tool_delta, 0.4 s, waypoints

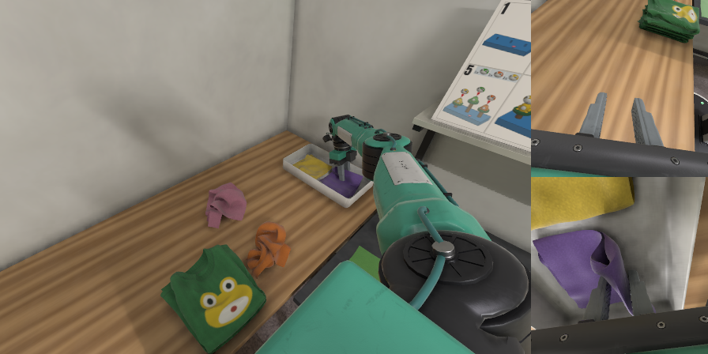R 317 650 777, 19 95 -24, 77 0 64, 23. L -565 499 17, 49 58 65, 80 -1 -60, 32. Base. Head -43 40. Camera 1441, 0 64 76, 100 0 0

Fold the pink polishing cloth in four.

R496516479493498502500 L500500500500500500500 B500500500
